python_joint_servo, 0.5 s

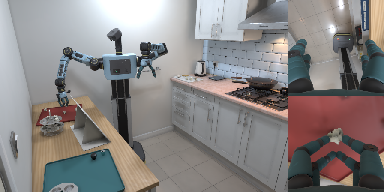R joints 46 128 -99 117 -82 39 118, 138 -555 95, 0 0 -100, 72 70 0, 22, tips 19 -20 131, 19 18 131, -19 7 128, -19 -7 129. L joints 123 32 -106 79 -64 98 -45, 513 162 408, 0 0 -100, 0 -100 0, 112, tips 19 66 131, 19 -66 131, -19 -66 131, -19 66 131. Torso joints 821. Base. Camera 1960 -153 760, -93 19 -33, 21 98 -3
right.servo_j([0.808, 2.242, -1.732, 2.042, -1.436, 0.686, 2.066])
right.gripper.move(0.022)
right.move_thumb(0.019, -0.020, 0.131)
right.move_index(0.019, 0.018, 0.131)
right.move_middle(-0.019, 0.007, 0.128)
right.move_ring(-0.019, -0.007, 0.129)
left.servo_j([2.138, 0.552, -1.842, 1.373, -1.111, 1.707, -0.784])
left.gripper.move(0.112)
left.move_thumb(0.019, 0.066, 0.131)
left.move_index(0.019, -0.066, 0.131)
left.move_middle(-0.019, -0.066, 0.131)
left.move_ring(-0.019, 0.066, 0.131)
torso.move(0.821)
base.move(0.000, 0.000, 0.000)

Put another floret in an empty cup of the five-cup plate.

right.servo_j([0.852, 1.959, -1.334, 1.519, -1.271, 1.152, 2.091])
right.gripper.move(0.007)
right.move_thumb(0.019, -0.013, 0.129)
right.move_index(0.019, 0.008, 0.127)
right.move_middle(-0.019, 0.005, 0.127)
right.move_ring(-0.019, -0.004, 0.127)
left.servo_j([2.138, 0.555, -1.842, 1.377, -1.112, 1.706, -0.783])
